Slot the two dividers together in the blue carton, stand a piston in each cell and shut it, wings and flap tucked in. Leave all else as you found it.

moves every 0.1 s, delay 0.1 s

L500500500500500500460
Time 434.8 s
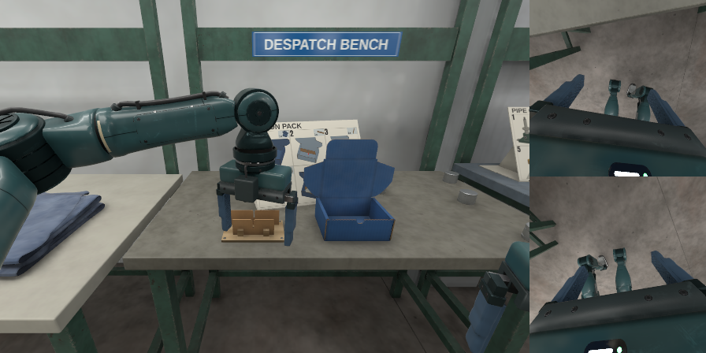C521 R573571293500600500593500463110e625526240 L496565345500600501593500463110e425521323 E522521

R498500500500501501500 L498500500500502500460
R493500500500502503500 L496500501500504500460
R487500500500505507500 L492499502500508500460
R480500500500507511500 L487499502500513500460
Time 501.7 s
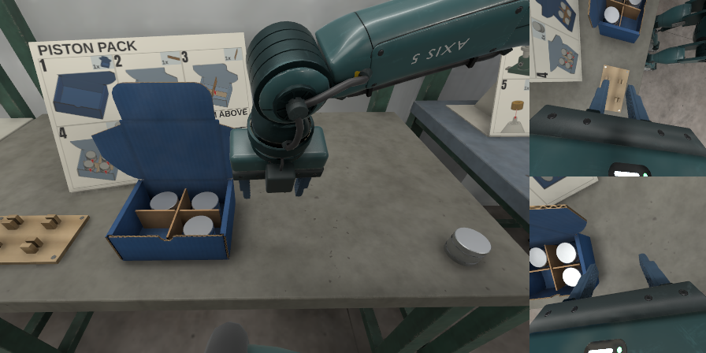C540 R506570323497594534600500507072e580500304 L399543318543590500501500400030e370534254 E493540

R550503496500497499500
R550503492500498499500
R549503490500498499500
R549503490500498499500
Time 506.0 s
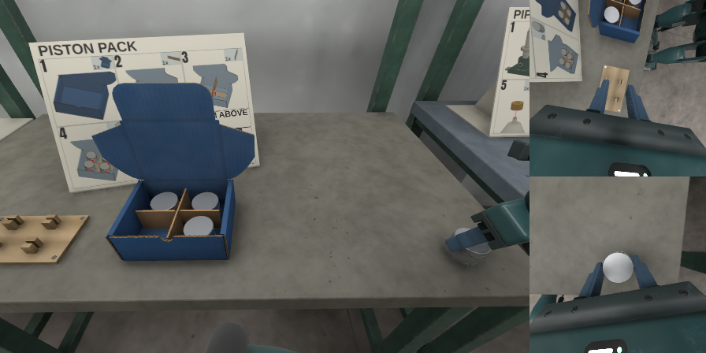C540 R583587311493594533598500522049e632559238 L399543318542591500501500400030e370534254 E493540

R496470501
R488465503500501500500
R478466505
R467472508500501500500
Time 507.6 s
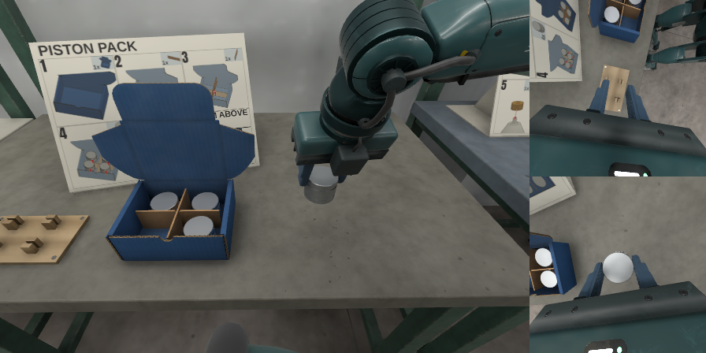C540 R520565326497594534599500511049e594501297 L399543318542591500501500400030e370534254 E493540

R455499485e453487511
R456499481500502500500
R457500482500502500500
R457501488500502501500
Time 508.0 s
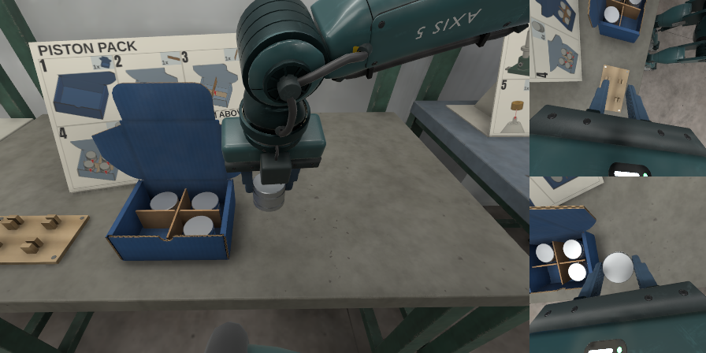C540 R499565321498594534600500508049e573495303 L399543318542591500501500400030e370534254 E493540

R457500494500502501500
R458500498e456499500
R457501499500501500500
R457501499501502500500
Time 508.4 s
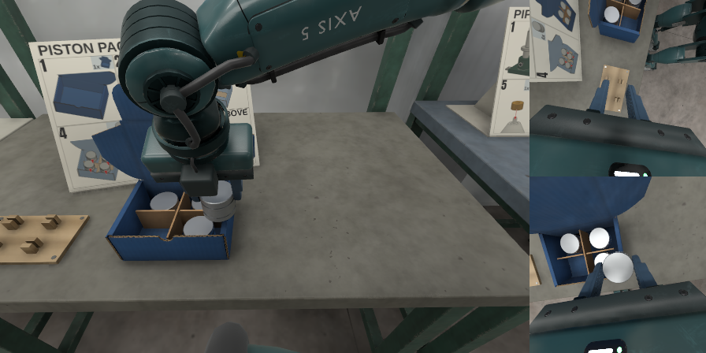C540 R480566317499594533600500505049e553494304 L399543318542591500501500400030e370534254 E493540

R458500500501502501500
R459500500500501501500
R463500500500501500500
R472500500500501500500
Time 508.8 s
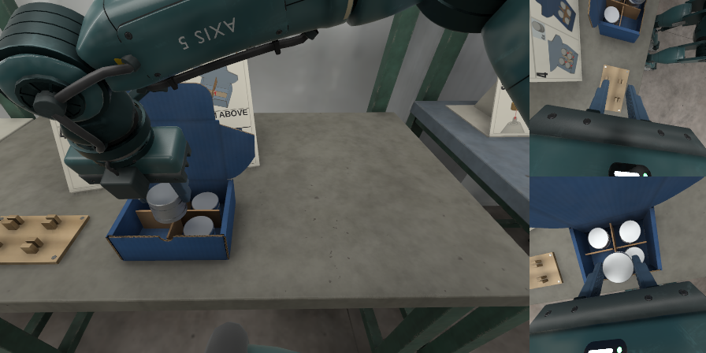C540 R462566317500594534600500502049e534497303 L399543318542591500501500400030e370534254 E493540

R482500500500501501500
R492499500
R498499500
hold
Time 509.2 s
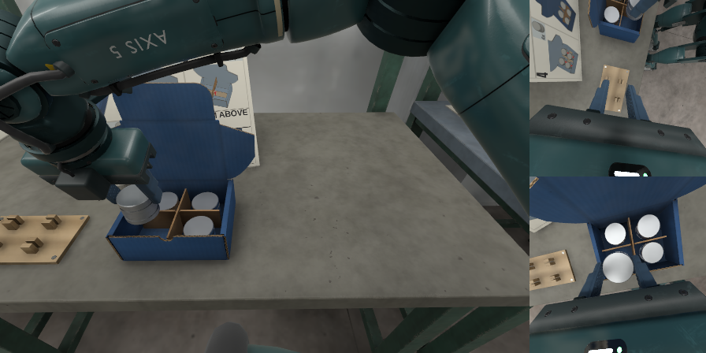C540 R453566317500594534600500501049e526499301 L399543318542591500501500400030e370534254 E493540

hold
R500502501
R501506501
R501512501
R501516500
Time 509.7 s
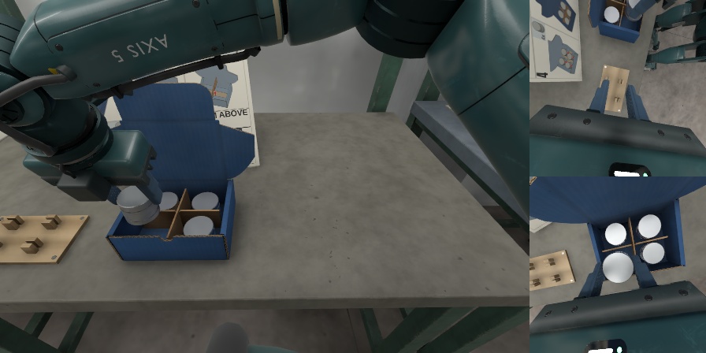C540 R453568317500594534600500501049e526500302 L399543318543591500501500400030e370534254 E493540

R500520500
R500522500
R500520500e496505501
R500516500
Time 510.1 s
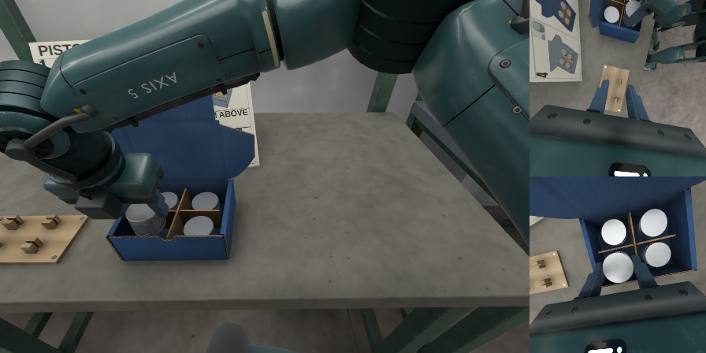C540 R453577317500594534600500501049e525504303 L399543318543591500501500400030e370534254 E493540

R500512500
R500510499
R500510499
R500511500
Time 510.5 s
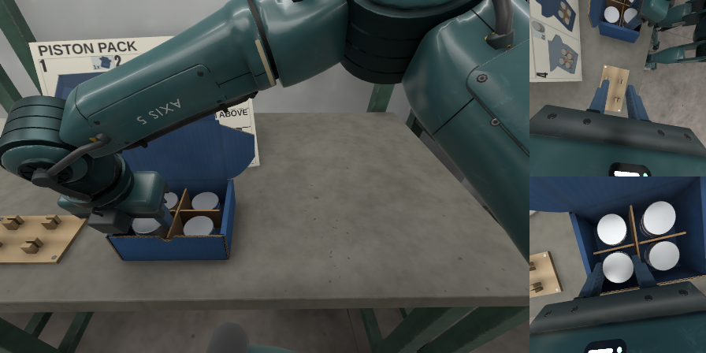C540 R453583317500594534600500501049e523505304 L399543318542591500501500400030e370534254 E493540

R500508500
R500505500
hold
hold
